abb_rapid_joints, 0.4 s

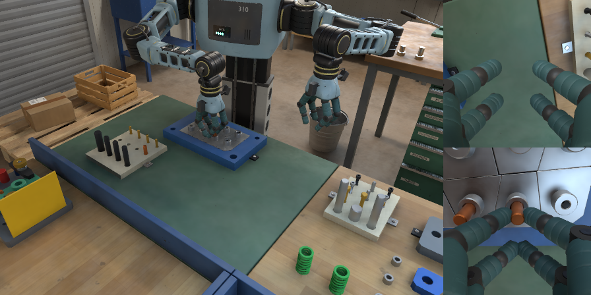R joints 76 8 -84 85 76 -92 3, 443 42 953, 0 0 -100, 30 95 0, 7, tips 19 -11 131, 19 12 131, -19 7 131, -19 -5 131. L joints 81 70 -70 102 -91 102 87, 459 359 1067, 0 0 -100, 55 83 0, 27, tips 18 21 131, 19 -22 131, -19 -21 131, -19 21 131. Torso joints 746. Base. Camera 1346 405 1570, -77 -28 -57, -35 94 1
T_ROB_R: MoveAbsJ [75.9,8.3,-84.4,84.8,75.9,-91.9,3.1], vmax, fine, tool0;
T_ROB_R: g_MoveTo 7.0;
T_ROB_R: Set_thumb [18.6,-11.1,130.6];
T_ROB_R: Set_index [18.6,12.1,130.6];
T_ROB_R: Set_middle [-18.6,6.6,130.6];
T_ROB_R: Set_ring [-18.6,-4.9,130.8];
T_ROB_L: MoveAbsJ [81.2,70.5,-70.0,102.0,-90.6,102.1,87.5], vmax, fine, tool0;
T_ROB_L: g_MoveTo 26.7;
T_ROB_L: Set_thumb [18.5,21.3,130.9];
T_ROB_L: Set_index [18.6,-21.6,131.2];
T_ROB_L: Set_middle [-18.6,-21.4,130.8];
T_ROB_L: Set_ring [-18.6,21.2,130.6];
Set_torso [745.8];
Set_base [0.0,0.0,0.0];

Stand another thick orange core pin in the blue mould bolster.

T_ROB_R: MoveAbsJ [77.5,9.0,-82.7,85.8,77.2,-94.0,3.1], vmax, fine, tool0;
T_ROB_R: g_MoveTo 16.3;
T_ROB_R: Set_thumb [18.6,-15.2,131.0];
T_ROB_R: Set_index [18.6,16.1,130.8];
T_ROB_R: Set_middle [-18.6,10.6,130.9];
T_ROB_R: Set_ring [-18.6,-8.9,131.0];
T_ROB_L: MoveAbsJ [81.2,70.5,-70.0,102.0,-90.5,102.1,87.5], vmax, fine, tool0;
T_ROB_L: g_MoveTo 27.2;
T_ROB_L: Set_thumb [18.5,21.0,130.7];
T_ROB_L: Set_index [18.6,-22.0,131.2];
T_ROB_L: Set_middle [-18.6,-21.7,130.8];
T_ROB_L: Set_ring [-18.6,20.9,130.7];
Set_base [0.1,0.0,0.0];
